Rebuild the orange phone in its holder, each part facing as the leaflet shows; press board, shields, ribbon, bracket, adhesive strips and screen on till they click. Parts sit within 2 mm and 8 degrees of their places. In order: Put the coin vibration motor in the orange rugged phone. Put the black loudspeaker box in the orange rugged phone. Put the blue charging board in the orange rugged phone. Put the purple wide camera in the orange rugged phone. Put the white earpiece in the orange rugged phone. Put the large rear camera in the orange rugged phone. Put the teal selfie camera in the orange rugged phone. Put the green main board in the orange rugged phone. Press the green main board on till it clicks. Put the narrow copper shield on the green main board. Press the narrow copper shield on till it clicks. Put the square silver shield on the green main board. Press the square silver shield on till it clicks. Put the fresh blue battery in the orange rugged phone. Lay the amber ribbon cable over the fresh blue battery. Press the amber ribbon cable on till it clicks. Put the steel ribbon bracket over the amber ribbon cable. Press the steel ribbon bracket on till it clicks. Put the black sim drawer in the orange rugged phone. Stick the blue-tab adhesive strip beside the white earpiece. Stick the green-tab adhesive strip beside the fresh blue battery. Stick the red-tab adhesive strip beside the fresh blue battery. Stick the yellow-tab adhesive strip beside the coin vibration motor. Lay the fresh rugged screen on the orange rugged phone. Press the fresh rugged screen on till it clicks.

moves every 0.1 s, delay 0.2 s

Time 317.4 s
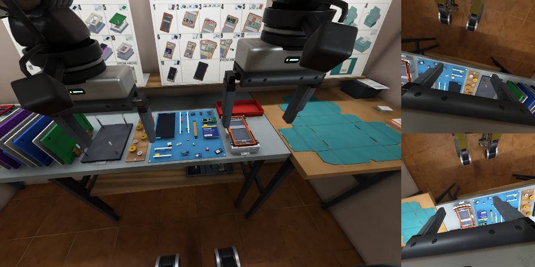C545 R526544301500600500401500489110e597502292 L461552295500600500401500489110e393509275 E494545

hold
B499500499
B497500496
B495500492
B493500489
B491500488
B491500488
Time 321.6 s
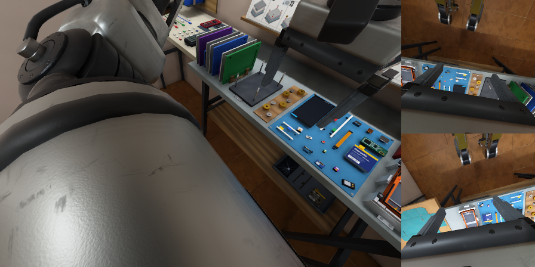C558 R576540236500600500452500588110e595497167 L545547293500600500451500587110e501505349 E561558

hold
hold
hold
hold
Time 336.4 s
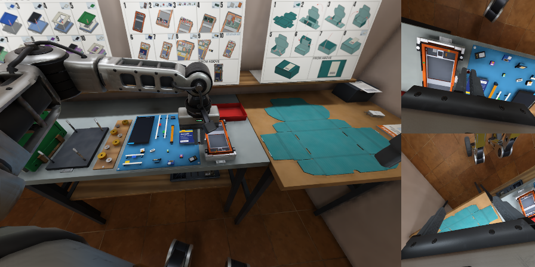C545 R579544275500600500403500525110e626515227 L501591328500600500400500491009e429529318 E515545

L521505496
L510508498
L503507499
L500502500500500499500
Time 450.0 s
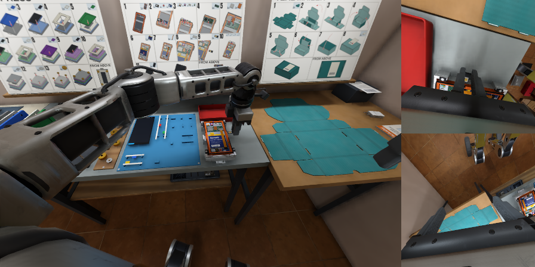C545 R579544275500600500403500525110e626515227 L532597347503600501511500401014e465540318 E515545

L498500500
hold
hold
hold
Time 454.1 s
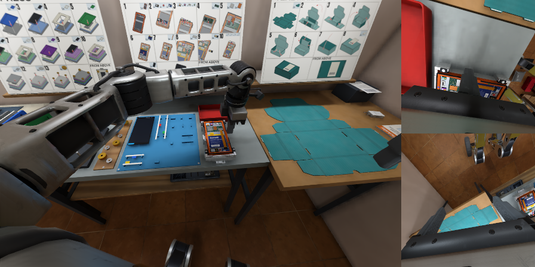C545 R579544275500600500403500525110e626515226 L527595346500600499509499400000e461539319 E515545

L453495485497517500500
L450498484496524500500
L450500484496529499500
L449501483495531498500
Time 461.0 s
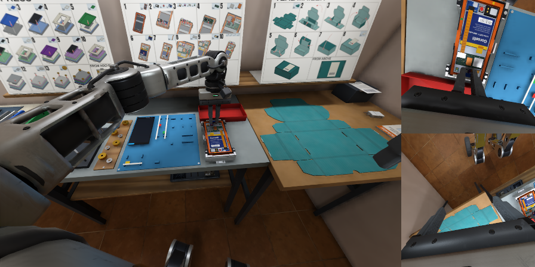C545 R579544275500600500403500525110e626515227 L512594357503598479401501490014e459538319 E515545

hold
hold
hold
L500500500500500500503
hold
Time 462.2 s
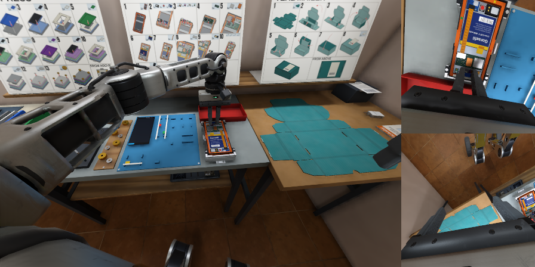C545 R579544275500600500403500525110e627515226 L513595357503598479401501490017e458539319 E515545

L500498503511500502484
L500500503513501502500
L500500503512501501500
L500502501507500501500
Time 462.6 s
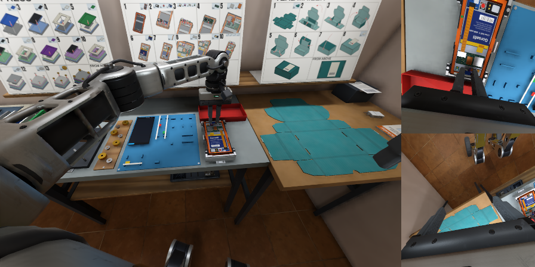C545 R579544275500600500403500525110e627515226 L513593358502599488400500490005e455538320 E515545

L500505500
L501506500
L501505500
L500503500
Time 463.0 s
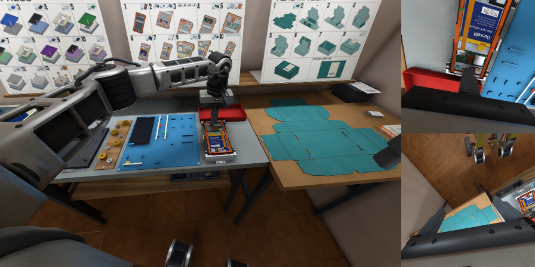C545 R579544275500600500403500525110e627515227 L512594358500600500400500490000e452537320 E515545

hold
hold
L500502500500500500500
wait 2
L500499500
L498495500500500500511
L486492500
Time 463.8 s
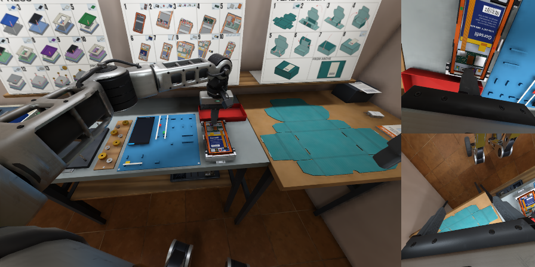C545 R579544275500600500403500525110e627515227 L513595359500600500400500490000e452538320 E515545

L472491501
L459494502
L451498501
L448500501
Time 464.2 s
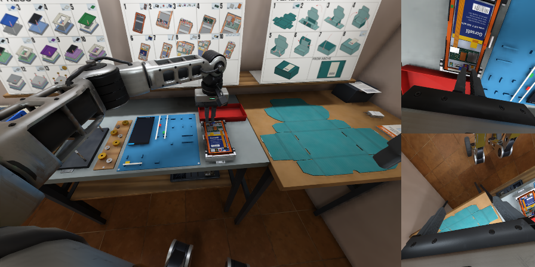C545 R579544275500600500403500525110e626515227 L506592359500600500400500490011e445537320 E515545

L448500502
L449501502
L450502501
L457507501
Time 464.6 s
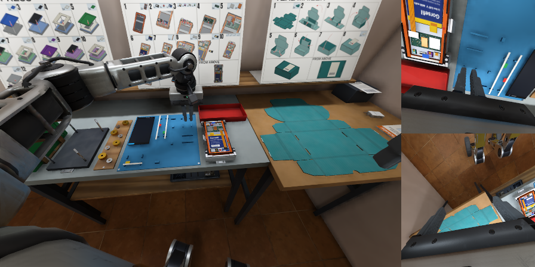C545 R579544275500600500403500525110e627515226 L484592359500600500400500491011e425536317 E515545

L467512501
L481514501
L491513500
L497508500
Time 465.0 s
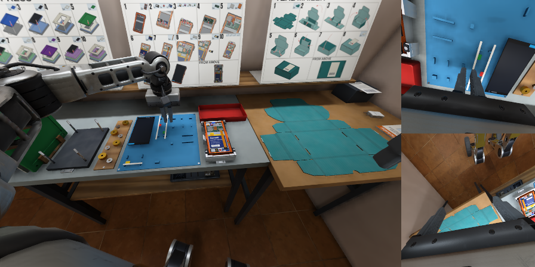C545 R579544275500600500403500525110e627515226 L465595360500600500400500491011e412537311 E515545

hold
L500500500
hold
hold
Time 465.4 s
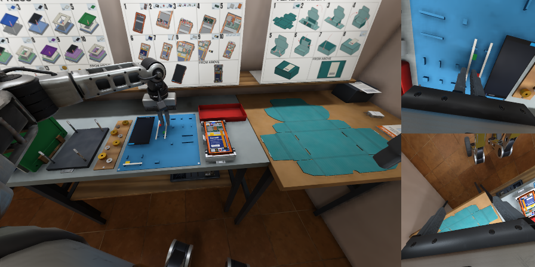C545 R579544275500600500403500525110e626515226 L463598360500600500400500491011e410539310 E515545

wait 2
L500504500
L500508500
L500508500
L500507500
hold
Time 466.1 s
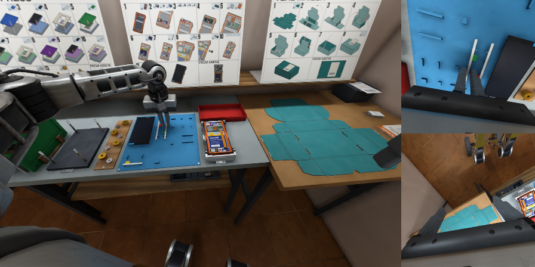C545 R579544275500600500403500525110e627515226 L463600360500600500400500490011e410539310 E515545

L500502500
hold
hold
hold
L500500500500500500495
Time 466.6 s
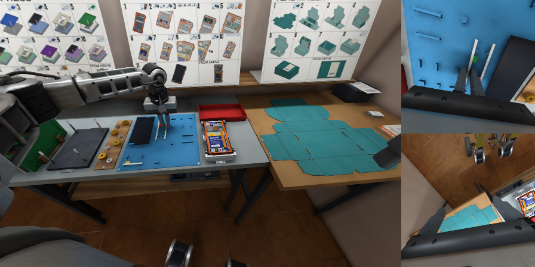C545 R579544275500600500403500525110e627515226 L463602360500600500400500490011e411540310 E515545

hold
hold
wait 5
L505486499
L512474496
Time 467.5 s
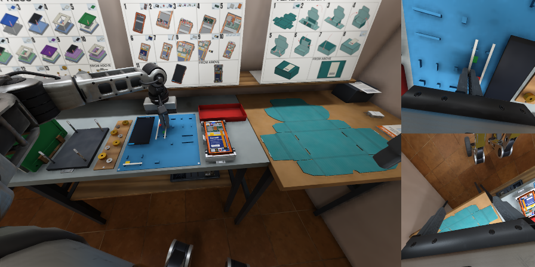C545 R579544275500600500403500525110e627515226 L463602360500600500400500490005e411540310 E515545

L528476491
L543485486500500499500
L551493484
L553497483e534498513
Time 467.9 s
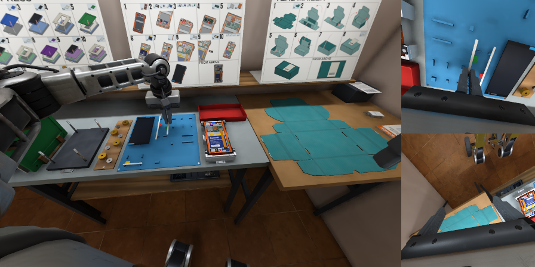C545 R579544275500600500403500525110e627515227 L469594358500600500400500490005e413537312 E515545

L553499483500500499500e536497512
L553500483
L552501483500500499500
L552500484
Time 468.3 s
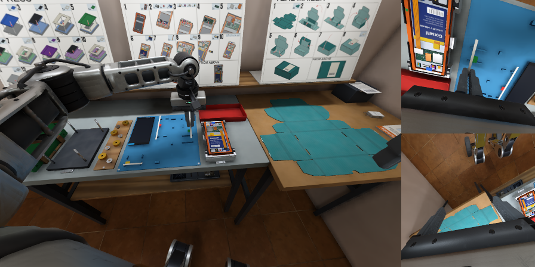C545 R579544275500600500403500525110e626515227 L492592350501600500400501491005e427536318 E515545

L547500485500500499500
L539501487
L527503491
L517505495
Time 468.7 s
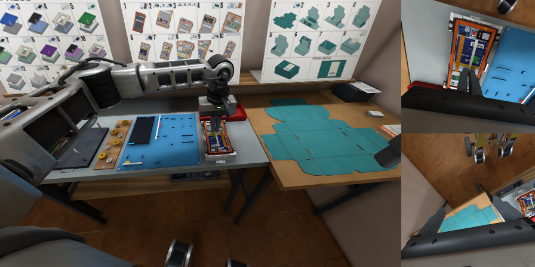C545 R579544275500600500403500525110e626515227 L515592343502600500400502491005e445537320 E515545

L508504498
hold
hold
hold
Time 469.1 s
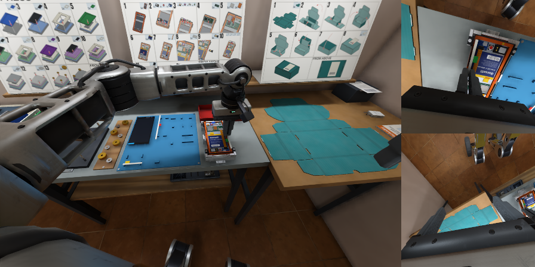C545 R579544275500600500403500525110e626515227 L523593341502600500400502491005e453537320 E515545

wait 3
L500502500500500499500
L500504500
L500504500
L500503500
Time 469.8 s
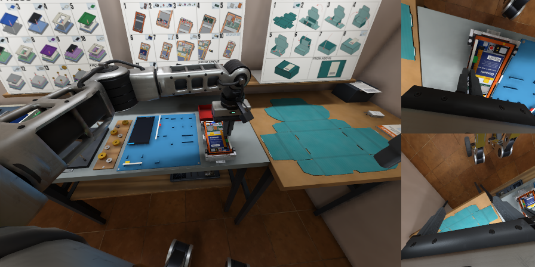C545 R579544275500600500403500525110e626515227 L523594341503600500400503491005e453538320 E515545

hold
hold
hold
L500500500500500500504
hold
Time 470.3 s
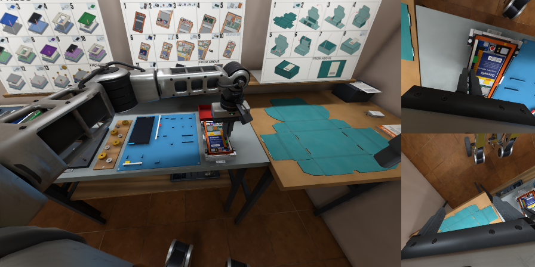C545 R579544275500600500403500525110e626515227 L523595341503600500400503491005e453538320 E515545

hold
hold
hold
hold
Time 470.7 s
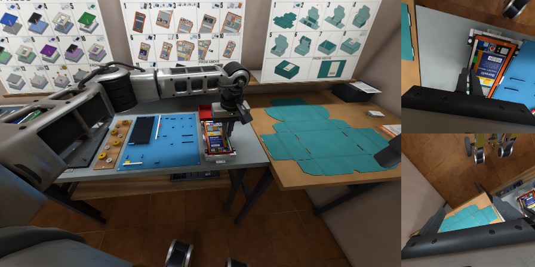C545 R579544275500600500403500525110e626515227 L523595341503600500400503491007e453538320 E515545

L500497500
L500495500
L500496501500500501500
L499499502500500502493
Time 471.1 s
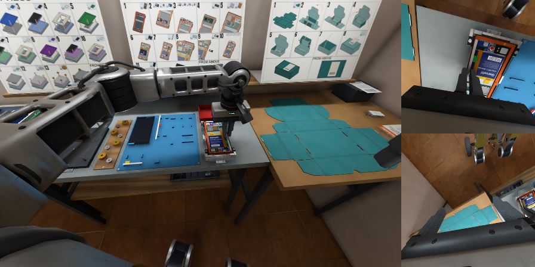C545 R579544275500600500403500525110e626515227 L523594341503600500400503491007e453538320 E515545

L499500502500500502500
L500500502500500502500
L500502502
L500503501
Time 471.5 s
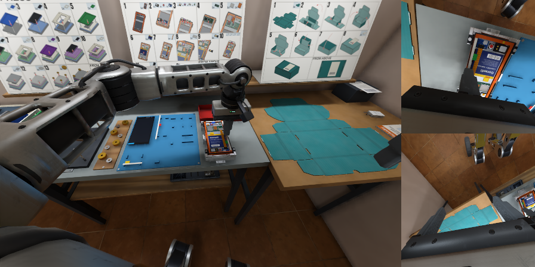C545 R579544275500600500403500525110e626515227 L523593341501600500400501491000e454537320 E515545

L500504500
L500504500
hold
L500503500
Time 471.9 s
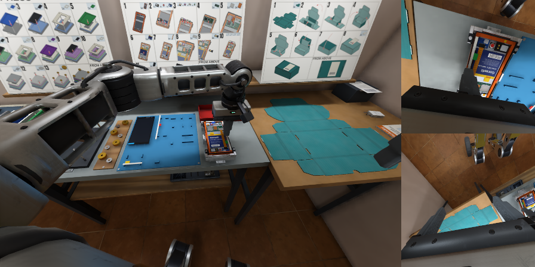C545 R579544275500600500403500525110e627515227 L523594342500600500400500491000e454538320 E515545

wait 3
L500499499
L498495500500499500520
L485492505500495500500
L471491510500489500500
L460494513500479500500
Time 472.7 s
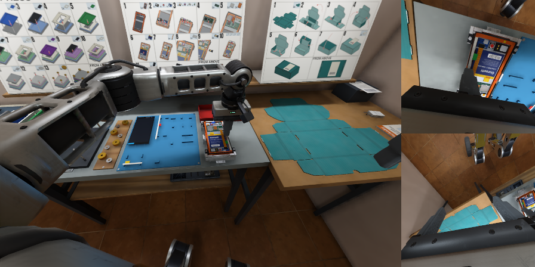C545 R579544275500600500403500525110e626515227 L523594342500600500400500490010e454537320 E515545

L455498514500471500500
L455500514500467500500
L457500514500466500500
L458500514500466500500
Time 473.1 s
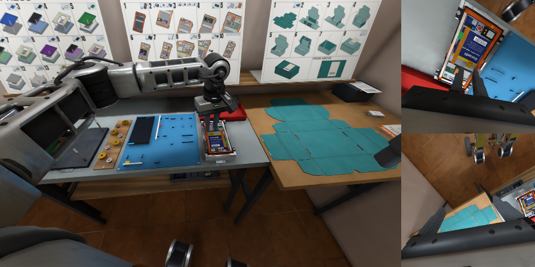C545 R579544275500600500403500525110e626515227 L506591347500600500408500461020e440536320 E515545

L457500514500466500500
L457500513500466500500
L458500513499466500500
L458501514499466500500
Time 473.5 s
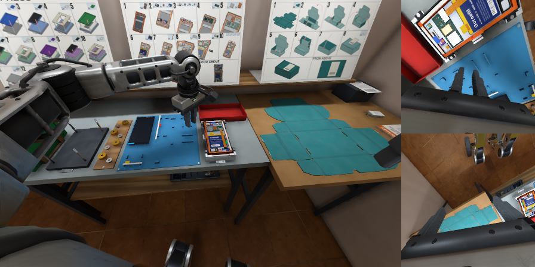C545 R579544275500600500403500525110e626515227 L487591353500600500440500420020e425537317 E515545

L457502514500467500500
L460506513500473500500
L465510511500480500500
L477514507500488501500
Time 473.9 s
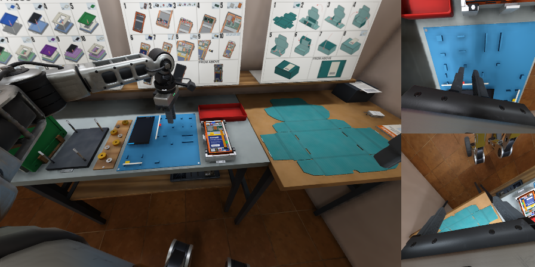C545 R579544275500600500403500525110e626515227 L468592359500600500488500401020e413537312 E515545

L489514503500495501500
L497509501
hold
L500500500501500500500
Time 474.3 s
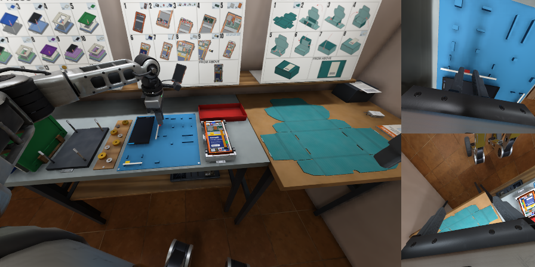C545 R579544275500600500403500525110e627515227 L458597362500600499509499400020e409539309 E515545

L501500500
L501500500500500500500
hold
L500500500
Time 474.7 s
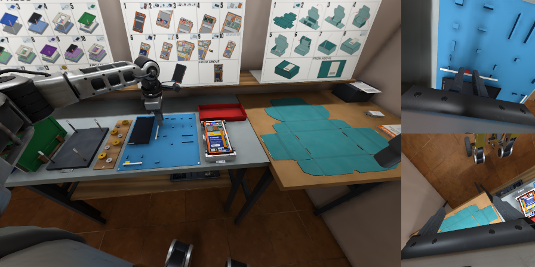C545 R579544275500600500403500525110e626515227 L457598362500600500509500400020e408539309 E515545

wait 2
L500504500
L500508500
L500508500
L500506500
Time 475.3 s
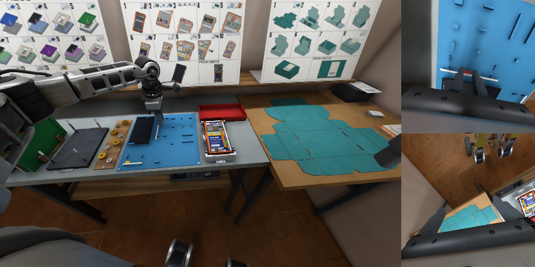C545 R579544275500600500403500525110e626515227 L458598362500600500509500400020e409539309 E515545

L500504500
L500502500
L500501500
hold
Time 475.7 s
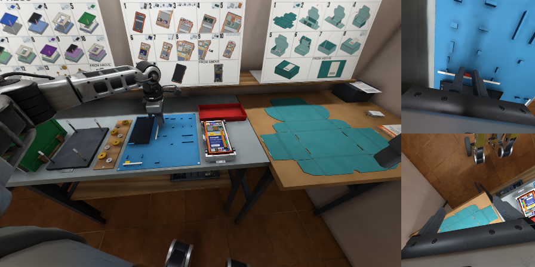C545 R579544275500600500403500525110e626515227 L458601362500600500509500400020e409540309 E515545

hold
L500500500500500499497
hold
L500500500500500500497
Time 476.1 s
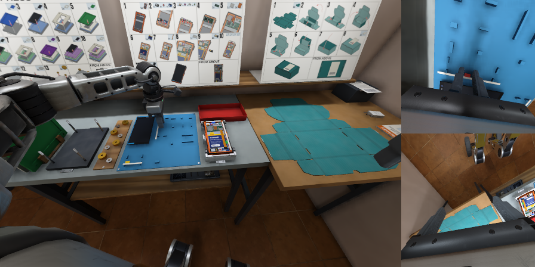C545 R579544275500600500403500525110e626515227 L458602362500600500509500400018e409541309 E515545

hold
L500500500500500500497
hold
hold
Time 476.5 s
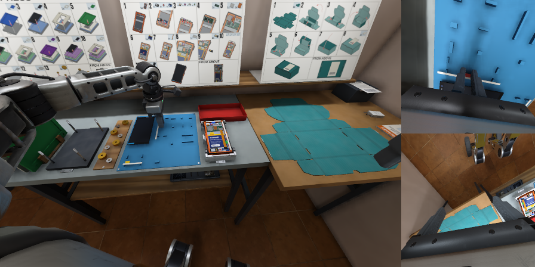C545 R579544275500600500403500525110e626515227 L458602362500600500509500400014e409541309 E515545

hold
L503488499
L508477497
L522477491
L537484485
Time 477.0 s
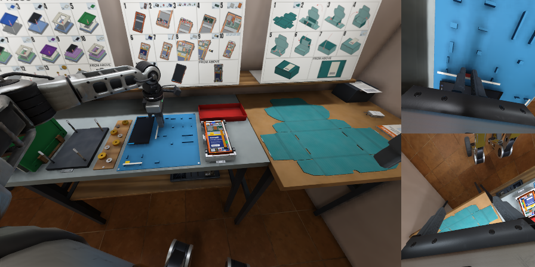C545 R579544275500600500403500525110e627515226 L458600362500600500509500400014e409540309 E515545

L545491483
L546497482e525497512
L546500482
L546501482
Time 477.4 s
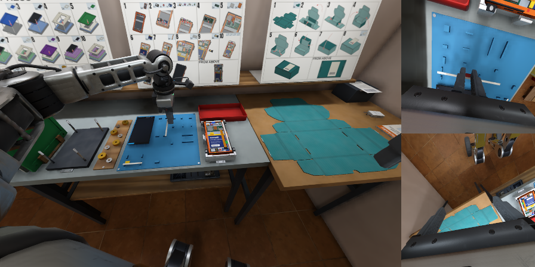C545 R579544275500600500403500525110e626515227 L472592356500600500509500400014e415538313 E515545

L546500482
L544500482
L538500485
L531501488500500500500
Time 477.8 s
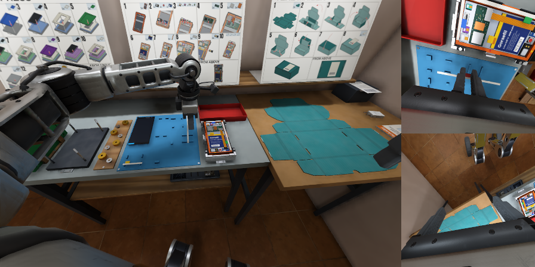C545 R579544275500600500403500525110e626515227 L493592348500600500509500400014e428538318 E515545

L522503491
L514505495
L507504498
hold
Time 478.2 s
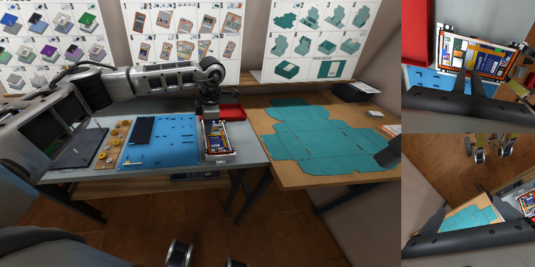C545 R579544275500600500403500525110e626515227 L507593343500600500509500400014e439539320 E515545

hold
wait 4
L500501500
L500503500
L500504500
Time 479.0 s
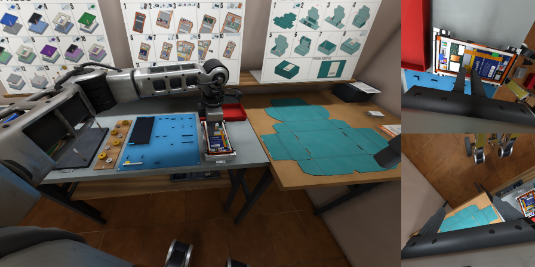C545 R579544275500600500403500525110e626515227 L509594342500600500509500400014e440539320 E515545

L500503500
hold
hold
hold
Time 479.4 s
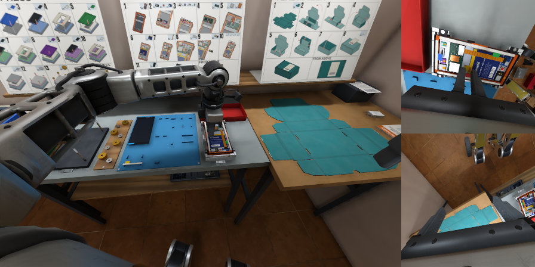C545 R579544275500600500403500525110e626515227 L509595342500600500509500400014e440540320 E515545

L500501500500500500503
hold
hold
hold
hold
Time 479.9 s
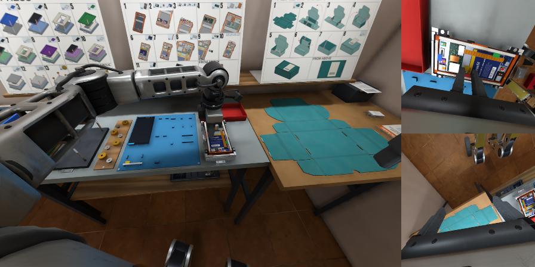C545 R579544275500600500403500525110e626515227 L509595342500600500509500400017e440540320 E515545

hold
L500496500
L499493499
L497495498
L494498497500500500484
L493499497
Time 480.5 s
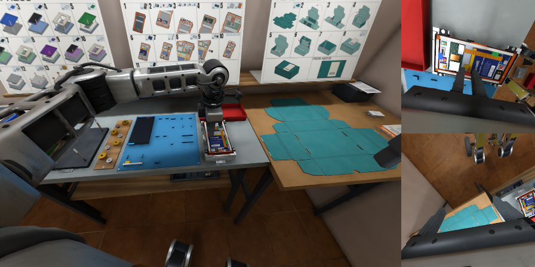C545 R579544275500600500403500525110e626515227 L508594342500600500509500400017e440539320 E515545

L493500497
L496502498
L498504500
L500504500
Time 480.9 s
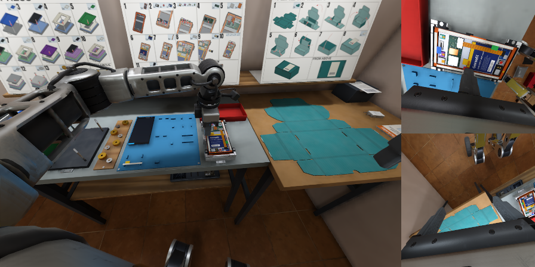C545 R579544275500600500403500525110e626515227 L505593341500600500509500400000e437539319 E515545

L500503500
L500503500
hold
hold
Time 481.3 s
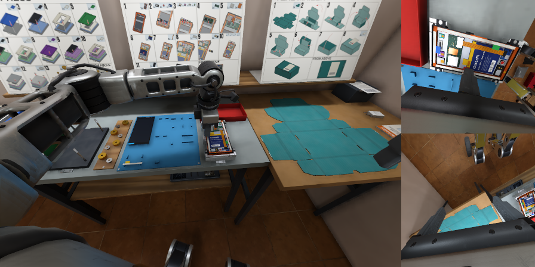C545 R579544275500600500403500525110e626515227 L505595341500600500509500400000e436540319 E515545

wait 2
L500499500
L498495499500501500525
L485492495500505500500
L470491490500510500500
L459494486500520500500
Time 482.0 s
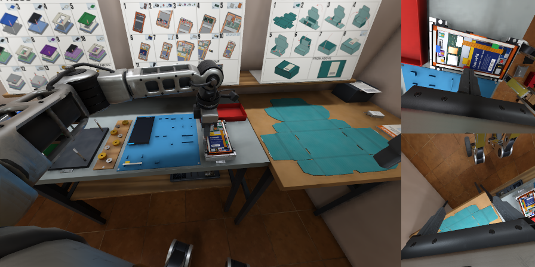C545 R579544274500600500403500525110e626515226 L504593340500600500507500400016e436539319 E515545

L454498484500529500500
L454500483499533500500
L455500484499534501500
L455501484500535501500
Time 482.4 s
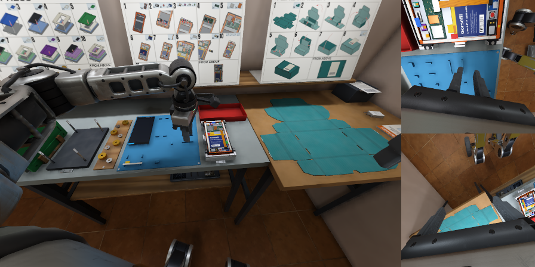C545 R579544275500600500403500525110e626515227 L486591334500600501473501404025e419538315 E515545

L455501484500535500500
L456500484499535500500
L456500485499535501500
L455500485500534501500
